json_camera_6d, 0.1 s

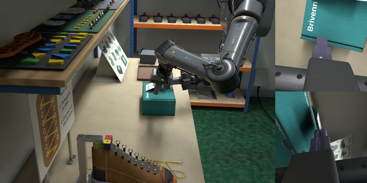R 155 -50 1594, -99 11 7, -13 -91 -41, 0. L 89 -2 1472, -20 65 74, 98 19 11, 0. Base. Camera 739, 1 -91 -41
{"right": {"position": [0.155, -0.050, 1.594], "rotation": [-0.016, 0.411, -0.912, -0.126, -0.905, -0.406], "gripper": 0.000}, "left": {"position": [0.089, -0.002, 1.472], "rotation": [0.071, -0.740, 0.669, 0.976, 0.189, 0.106], "gripper": 0.000}, "base": [0.000, 0.000, 0.000]}

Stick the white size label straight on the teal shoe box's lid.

{"right": {"position": [0.157, -0.042, 1.602], "rotation": [-0.016, 0.412, -0.911, -0.125, -0.905, -0.407], "gripper": 0.000}, "left": {"position": [0.076, -0.025, 1.524], "rotation": [0.067, -0.731, 0.679, 0.976, 0.189, 0.107], "gripper": 0.000}, "base": [0.000, 0.000, 0.000]}
